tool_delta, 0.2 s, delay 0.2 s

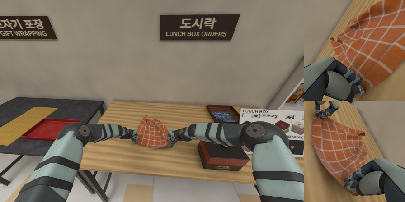R 129 624 452, 0 100 1, -37 0 93, 0, tips 13 35 105, 20 41 105, 3 40 106, -10 38 102. L -126 684 511, 0 100 -1, -32 -1 -95, 0, tips 12 -26 104, 17 -38 104, 4 -37 105, -11 -38 102. Base. Camera 697, 0 56 83, 100 0 0

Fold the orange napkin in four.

R503491471500500502500t501517494i497491496m501494497r500500500 L502512465t502484495i500506497m500504498r500500500 B500500500
